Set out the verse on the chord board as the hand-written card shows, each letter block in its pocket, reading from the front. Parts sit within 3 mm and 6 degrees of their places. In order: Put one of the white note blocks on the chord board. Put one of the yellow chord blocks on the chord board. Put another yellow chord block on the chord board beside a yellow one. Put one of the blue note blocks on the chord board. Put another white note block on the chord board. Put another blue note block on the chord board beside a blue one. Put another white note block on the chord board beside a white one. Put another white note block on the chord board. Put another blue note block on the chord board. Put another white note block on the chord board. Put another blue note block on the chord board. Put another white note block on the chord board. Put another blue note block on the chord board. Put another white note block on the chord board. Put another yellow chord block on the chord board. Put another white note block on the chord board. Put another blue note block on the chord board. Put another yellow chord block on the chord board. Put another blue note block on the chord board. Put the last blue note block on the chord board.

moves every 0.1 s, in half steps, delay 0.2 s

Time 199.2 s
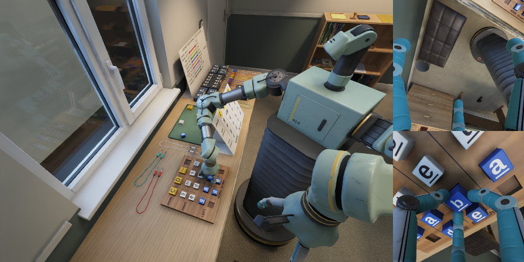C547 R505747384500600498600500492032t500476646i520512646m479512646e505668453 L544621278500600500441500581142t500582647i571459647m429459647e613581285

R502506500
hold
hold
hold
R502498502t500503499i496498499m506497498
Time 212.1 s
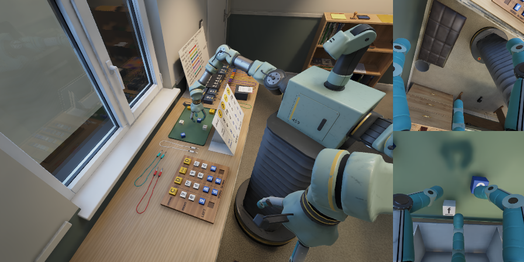C547 R489739504500600500569500573052t500466647i530517647m470517647e536629516 L544621279500600500441500581142t500582647i571459647m429459647e612582285

R507510525
R506506511
hold
hold
hold
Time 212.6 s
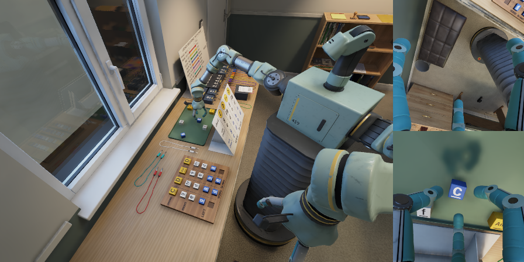C547 R490742513500600501559500580052t500466647i530517647m470517647e537629517 L544621279500600500441500581142t500582647i571459647m429459647e612582286

R504508497t500502500i498499500m502499500
R504522497498502500500t500505498i494496498m506496498
R504534499t500501500i499499500m502499500
R502538502t500504499i495497499m505497499
R502534500t500501501i500500501m500500501
R502526500t500502500i497498500m503498500
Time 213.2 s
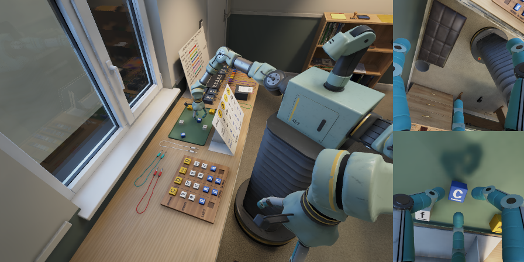C547 R491745513500600500560500580045t500469646i526515646m474515646e535631516 L544621279500600500441500581142t500582647i571459647m429459647e612582286

R504516499i501500501m499501501
hold
Ri501501500
hold
hold
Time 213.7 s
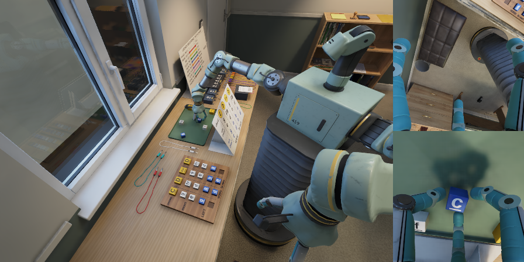C547 R491751513500600500560500580042t500470646i525514647m475515647e533635514 L544621279500600500441500581142t500582647i571459647m429459647e612582286

Rt500504500i496498500m505497500
R502498498
Rt500504500
R502500498t500504500i496498500m505497499
Rt500504501i496497500m505497500
R502496500t500499500i499499499m502499499
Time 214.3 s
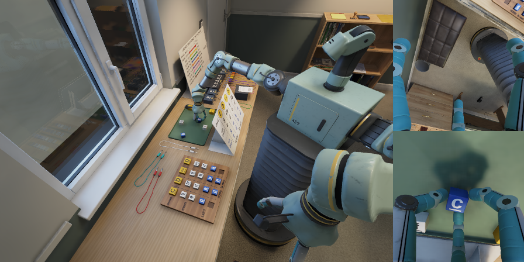C547 R491752513500600500560500580034t500475646i522513647m479512647e533635514 L544621279500600500441500581142t500582647i571459647m429459647e612582286

R502478500t500503498i495497497m506497497
R502456498t500505497i493496496m507496496
R499436480t500506498i492496497
R498428456m506497498
R490440412i493496498
R486460377
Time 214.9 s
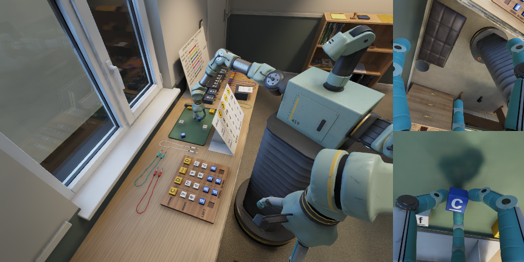C547 R490746512500600500560500580031t500475646i521512646m481511646e535632515 L544621279500600500441500581142t500582647i571459647m429459647e612582286

R480480351
R479492341500498500500
R479496337
R481498337e436552442
R483496339
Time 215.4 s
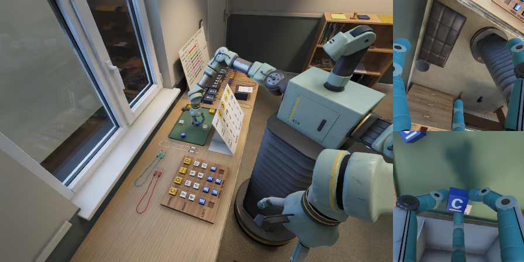C547 R487738487500600500560500580031t500476646i521512646m481511646e532632514 L544621278500600500441500581142t500582647i571459647m429459647e612582286

R485494339
R493496338
R501498337500498500500
R511496337
R521496340
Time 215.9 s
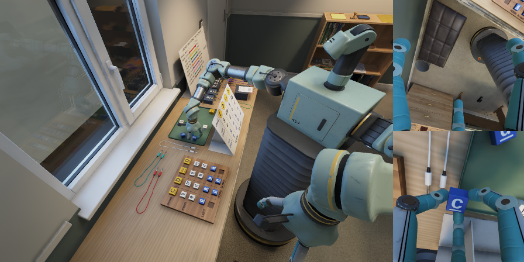C547 R482738452500600500560500580031t500476646i521512646m481511646e519643500 L544621279500600500441500581142t500582647i571459647m429459647e612582285

R531496341
R538496342e450532382
R542496341e455530373
R546496345500498500500e462530368
R546498345
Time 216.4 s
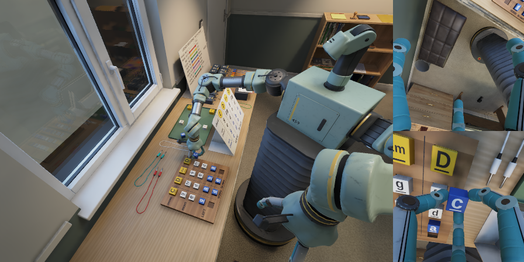C547 R485738417500600500559500581031t500476646i521512646m481511646e507652479 L544621279500600500441500581142t500582647i571459647m429459647e612581285

R548498344
R546496345
R548496344i494495497
R547498349
R543502355
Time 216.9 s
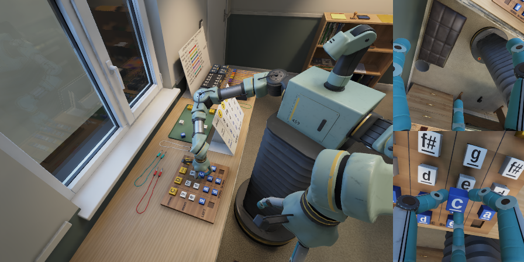C547 R494739383500600500558500581031t500476646i521512646m481511646e501659450 L544621278500600500441500581142t500582647i571459647m429459647e613581285

R538508374
R531514397
R523524432
R513530464
R506524487
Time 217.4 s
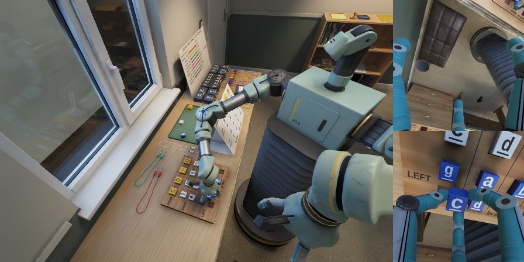C547 R502740353500600501558499581031t500475646i522512646m481511646e504662421 L545621278500600500441500581142t500582647i571459647m429459647e613581285

hold
Rt500506498m505497498
hold
hold
hold
